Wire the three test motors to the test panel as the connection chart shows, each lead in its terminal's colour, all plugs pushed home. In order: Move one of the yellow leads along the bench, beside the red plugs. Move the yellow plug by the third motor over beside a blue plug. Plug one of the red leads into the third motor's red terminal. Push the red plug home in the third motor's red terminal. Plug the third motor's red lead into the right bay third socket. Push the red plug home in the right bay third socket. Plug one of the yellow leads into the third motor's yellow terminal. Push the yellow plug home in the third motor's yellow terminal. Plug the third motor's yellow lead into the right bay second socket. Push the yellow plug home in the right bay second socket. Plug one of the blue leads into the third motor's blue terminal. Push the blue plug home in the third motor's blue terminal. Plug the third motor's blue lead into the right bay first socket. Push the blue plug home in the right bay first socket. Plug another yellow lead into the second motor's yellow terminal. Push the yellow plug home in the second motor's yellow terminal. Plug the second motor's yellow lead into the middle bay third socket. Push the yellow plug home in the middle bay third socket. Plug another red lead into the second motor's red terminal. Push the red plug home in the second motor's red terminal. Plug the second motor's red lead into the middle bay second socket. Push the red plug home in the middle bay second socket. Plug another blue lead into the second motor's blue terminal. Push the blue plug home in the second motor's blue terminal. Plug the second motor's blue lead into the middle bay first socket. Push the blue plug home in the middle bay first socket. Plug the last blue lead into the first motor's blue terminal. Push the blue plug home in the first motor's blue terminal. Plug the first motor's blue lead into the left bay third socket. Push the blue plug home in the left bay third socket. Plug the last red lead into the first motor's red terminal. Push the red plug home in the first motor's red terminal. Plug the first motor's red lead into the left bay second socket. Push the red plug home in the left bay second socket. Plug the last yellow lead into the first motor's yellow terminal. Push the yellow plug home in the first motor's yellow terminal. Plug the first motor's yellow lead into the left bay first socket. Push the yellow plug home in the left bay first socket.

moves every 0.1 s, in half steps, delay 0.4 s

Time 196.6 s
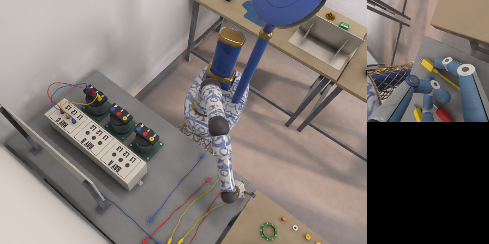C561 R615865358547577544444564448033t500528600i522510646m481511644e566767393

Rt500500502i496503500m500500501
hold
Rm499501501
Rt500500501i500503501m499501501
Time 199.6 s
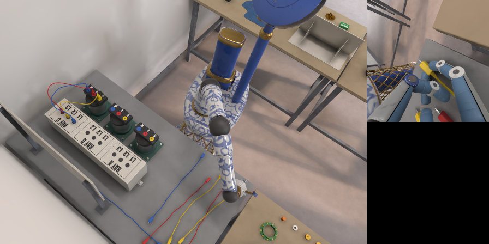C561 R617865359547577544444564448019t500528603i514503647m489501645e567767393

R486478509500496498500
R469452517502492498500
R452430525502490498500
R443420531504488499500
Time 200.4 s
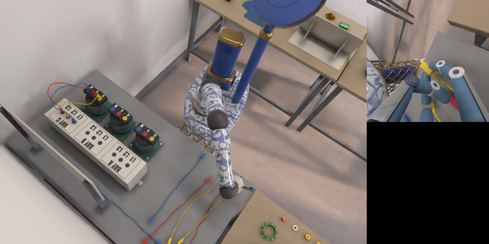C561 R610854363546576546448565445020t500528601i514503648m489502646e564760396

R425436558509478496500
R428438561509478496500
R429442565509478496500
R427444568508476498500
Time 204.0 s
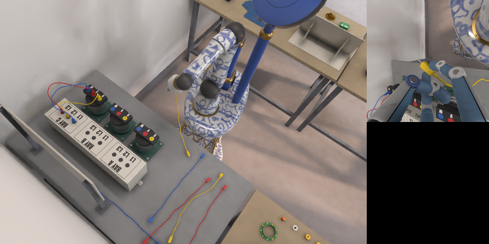C561 R514795467484584552525554420020t500528601i514503648m489502646e580721490

R406498537466506493500
R414504527464506494500
R424512519464504494500
R432518509464502494500
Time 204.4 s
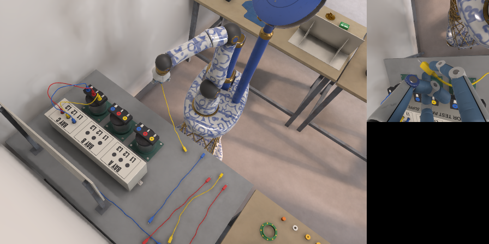C561 R495793475493594533524533409020t500528601i514503648m489502646e575720486

R440524499464502496500
R447530491464502496500
R455534483462502494500
R462536476462500494500
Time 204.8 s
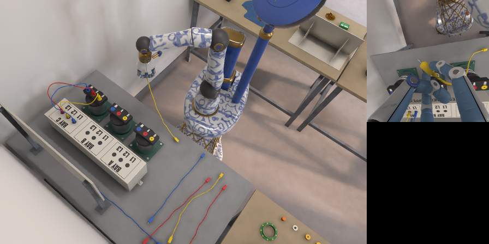C561 R478795479500600507521507403020t500528601i514503648m489502646e560718473

R466534467462500494500
R472532457462502494500
R476530446460502495500
R482528438460502495500
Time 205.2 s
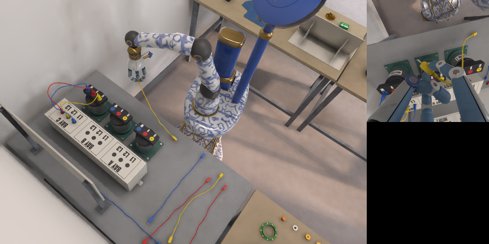C561 R467802475506597478520477405020t500528601i514503648m489502646e537723461

R486526429459504493500
R488524421461504492500
R491522416462504494500
R489522416462504494500
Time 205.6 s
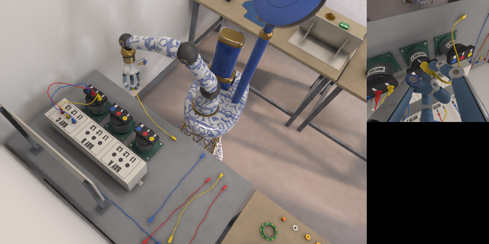C561 R462808464510588453517452414020t500528601i514503648m489502646e526728460

R484522421468502495500
R476522430474502495500
R473518443481502498500
R472514457487502499500
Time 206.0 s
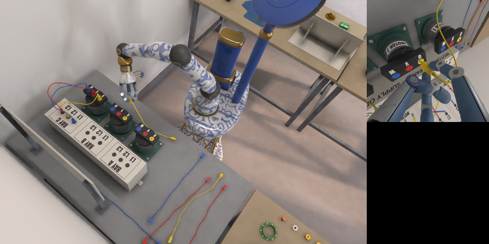C561 R460812449512574434513433427020t500528601i514503648m489502646e520731460

R482508475
hold
R502500498
hold
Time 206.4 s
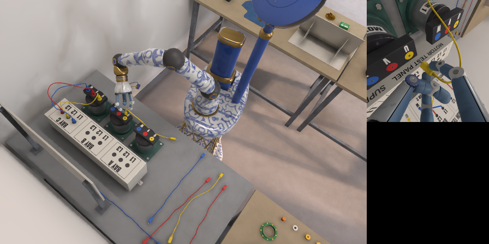C561 R455816435514562423510421439020t500528601i514503648m489502646e513737459

hold
hold
R498514511495500497500
R496530519493500495500
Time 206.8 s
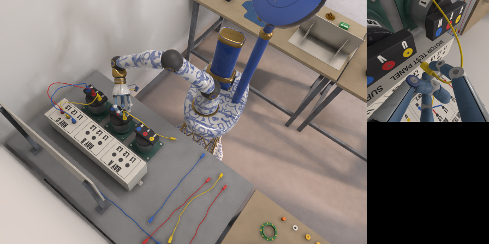C561 R454817433514561422510421440020t500528601i514503648m489502646e511738458

R495530515
R499522504
R500518500
R500516500
R500518500e492510492
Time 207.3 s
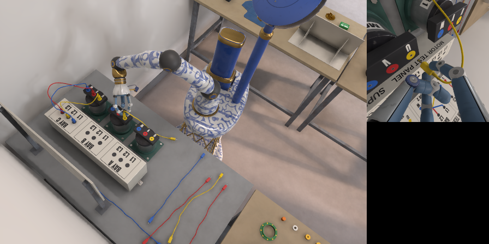C561 R453820435515558420508419442020t500528601i514503648m489503646e508741459

R500520498
hold
R500502500
hold
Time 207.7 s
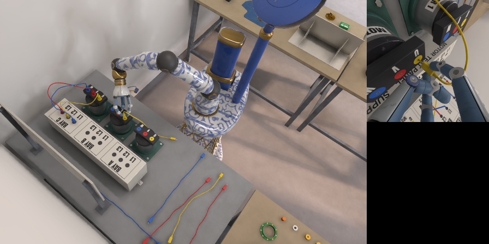C561 R453824436515558420508418443020t500528601i514505648m489504646e506743460

hold
R500486500
R500474500
R500470500
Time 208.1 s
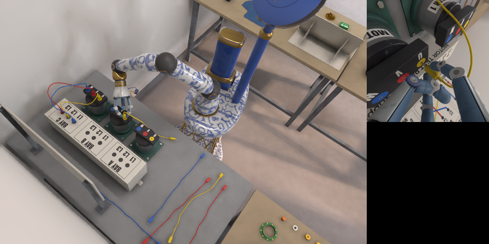C561 R453826436515558420508418443021t500528601i514505648m489505646e505744459

R500472500
R500482500
hold
hold
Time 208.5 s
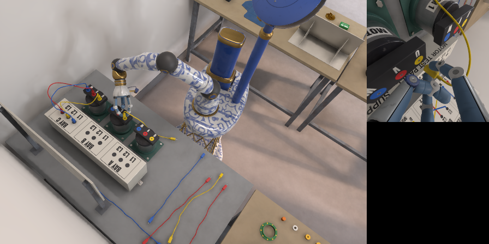C561 R453823436515558420508419443020t500528601i514503648m489505646e507743459

hold
R500508500496500493500
R500516500493500487500
R498520500493500487500
R500518500493500489500
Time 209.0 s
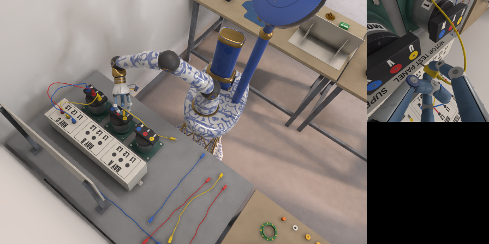C561 R453819436515558420508419443020t500528601i513502648m489505646e508741459

R500518500
R500518500
R500516500500500500500
R500516500
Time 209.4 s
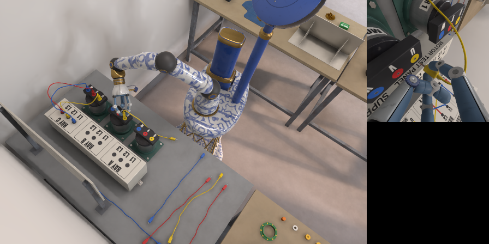C561 R453823436519553418502416446020t500528601i513502648m489505646e503746460

hold
hold
hold
R500510498
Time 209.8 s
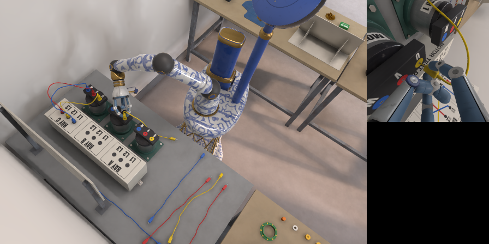C561 R453826436520552417500415447020t500528601i513502648m489505646e502747461

R500514498
hold
R500504498
R502502498
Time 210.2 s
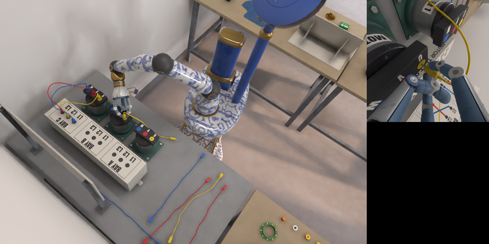C561 R453827436520552417500415447020t500528601i513503648m489505646e501748461

hold
hold
R500502498
Rt500499499i505503500m494503500
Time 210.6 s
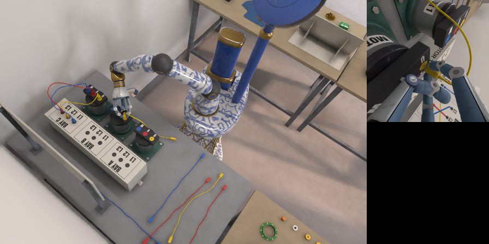C561 R453828436520552417500415447020t500528601i514504648m489506646e501749461

Ri507504499m493504499
Ri507504499m493504499
Rt500500501i508505500m492505500
Rt500501501i503504500m495503501
